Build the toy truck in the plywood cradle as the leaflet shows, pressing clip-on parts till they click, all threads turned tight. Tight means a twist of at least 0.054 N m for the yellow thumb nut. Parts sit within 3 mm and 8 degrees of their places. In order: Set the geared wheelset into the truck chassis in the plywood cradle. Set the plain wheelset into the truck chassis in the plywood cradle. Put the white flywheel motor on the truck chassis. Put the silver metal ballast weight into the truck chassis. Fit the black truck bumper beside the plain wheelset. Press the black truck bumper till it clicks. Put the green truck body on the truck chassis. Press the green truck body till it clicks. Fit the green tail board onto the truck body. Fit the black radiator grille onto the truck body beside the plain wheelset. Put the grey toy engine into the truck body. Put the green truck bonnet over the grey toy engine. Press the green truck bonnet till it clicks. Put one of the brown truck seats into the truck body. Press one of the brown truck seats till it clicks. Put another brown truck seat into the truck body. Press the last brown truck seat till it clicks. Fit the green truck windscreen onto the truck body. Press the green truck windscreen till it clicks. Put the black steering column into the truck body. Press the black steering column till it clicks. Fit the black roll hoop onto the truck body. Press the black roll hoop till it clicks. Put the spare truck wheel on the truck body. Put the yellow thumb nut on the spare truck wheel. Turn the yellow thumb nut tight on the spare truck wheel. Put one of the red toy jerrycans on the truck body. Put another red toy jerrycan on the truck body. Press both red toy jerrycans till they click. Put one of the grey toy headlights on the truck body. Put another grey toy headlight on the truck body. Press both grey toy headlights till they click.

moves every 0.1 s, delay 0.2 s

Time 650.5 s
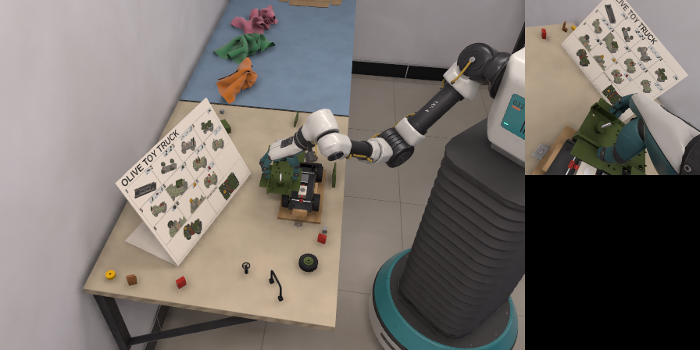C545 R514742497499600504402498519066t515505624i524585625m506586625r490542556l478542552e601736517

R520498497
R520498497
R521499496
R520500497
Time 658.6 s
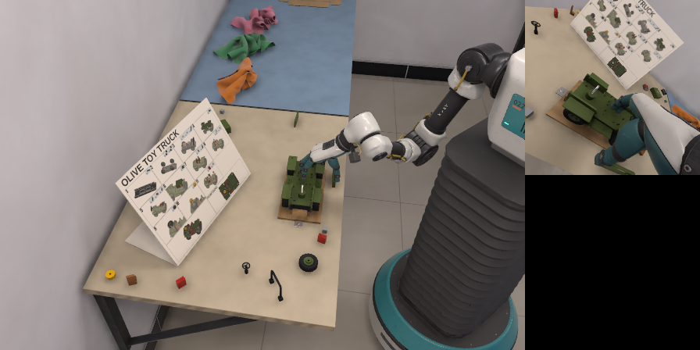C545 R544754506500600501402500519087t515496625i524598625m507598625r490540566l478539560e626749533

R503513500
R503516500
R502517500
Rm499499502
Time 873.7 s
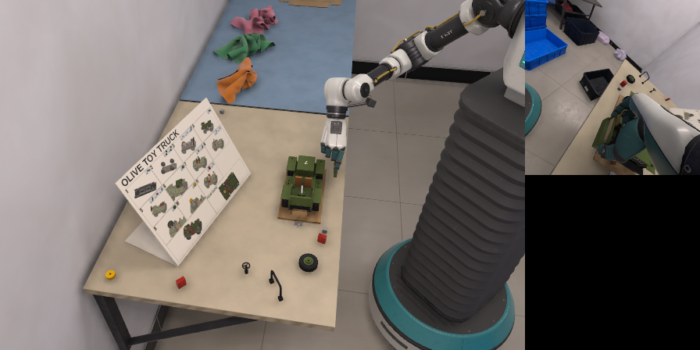C545 R557749521500600500486500401038t515510624i515580625m506545563r490542556l478541551e624695590

R497454498500506500500
R494463496500512499500
R492477494500517499500
R490489494500519500500
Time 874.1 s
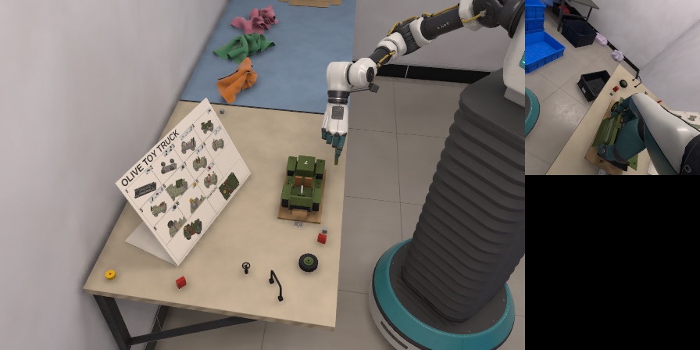C545 R556733521500600500480500402038t515510624i515580625m506545563r490542556l478541551e618682599

R490497494500519500500
R489499494500519500500
R489499494500519500500
R489499495500520501500
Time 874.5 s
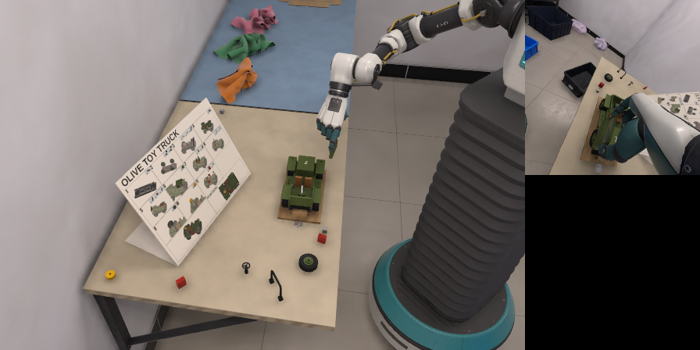C545 R553729520501600500459500409038t515510624i515580625m506545563r490542556l478541551e619685597

R490499495500520501500
R490499494500519500500
R490499494500519500500
R490499494501519500500
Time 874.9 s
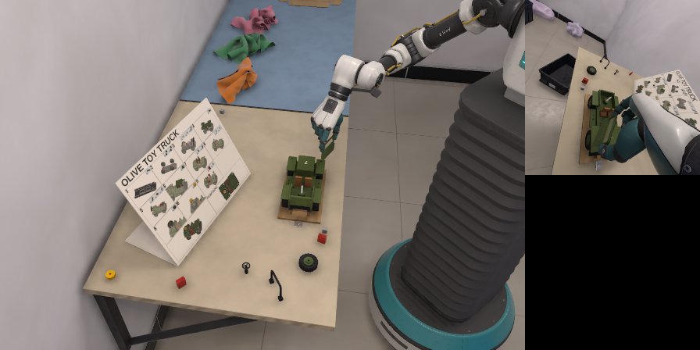C545 R548729518500600499435499424038t515510624i515580625m506545563r490542556l478541551e622695589

R490499495501519500500
R489499494501519501500
R489499495500519501500
R490498494500520500500
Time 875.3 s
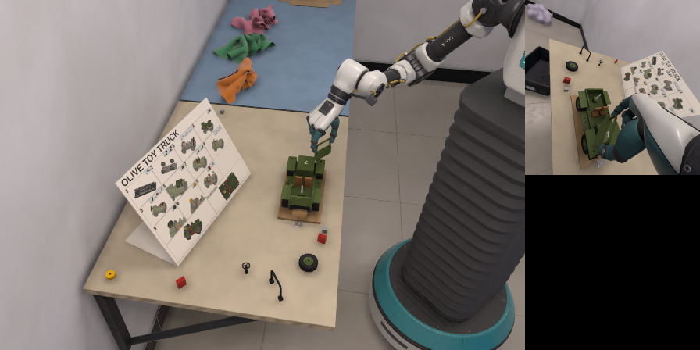C545 R544729516501600499417500443038t515510624i515580625m506545563r490542556l478541551e625704577

R490498495501520500500
R490499494501519500500
R490499495501519500500
R490499495500519501500
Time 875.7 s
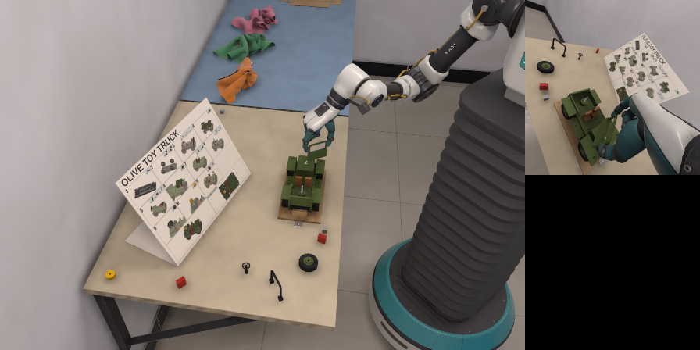C545 R539729514500600499404500471038t515510624i515580625m506545563r490542556l478541551e626710559

R490498495500520501500
R490499494500519500500
R490503494501518500500
R492511495501516500500
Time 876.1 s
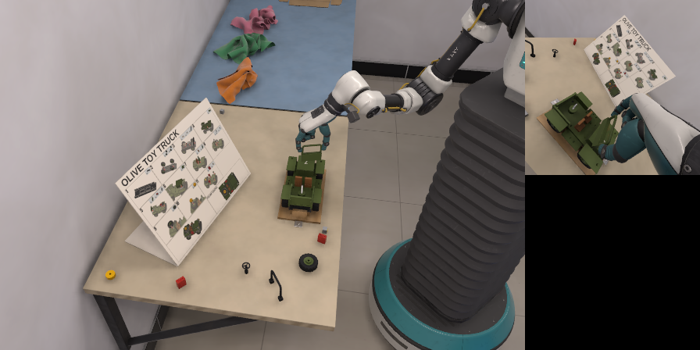C545 R535730513500600499400500495038t515510624i515580625m506545563r490542556l478541551e625711550

R495518497501512501500
R498523499500506501500
R500519500
R501509500
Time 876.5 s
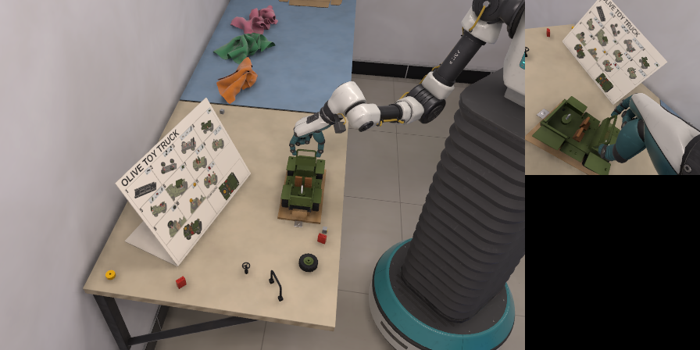C545 R531734511500600499401500517038t515510624i515580625m506545563r490542556l478541551e624711540

hold
hold
hold
R502498500501500500500
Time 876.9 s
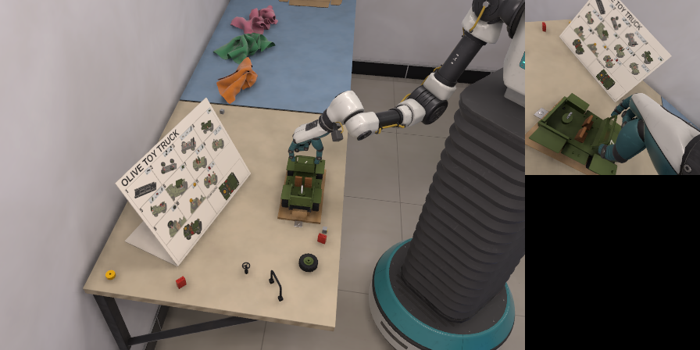C545 R531739511499600499402499519038t515510624i515580625m506545563r490542556l478541551e626712540

R502500501
R502504501
R502509501
R502512501
R502511501
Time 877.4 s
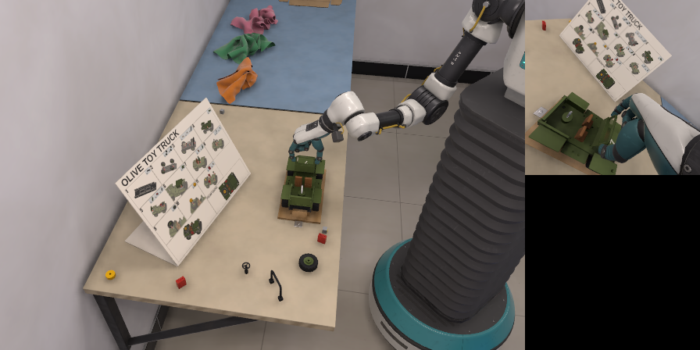C545 R531740511499600500402499519038t515510624i515580625m506545563r490542556l478541551e626712540

R501506500
hold
hold
hold
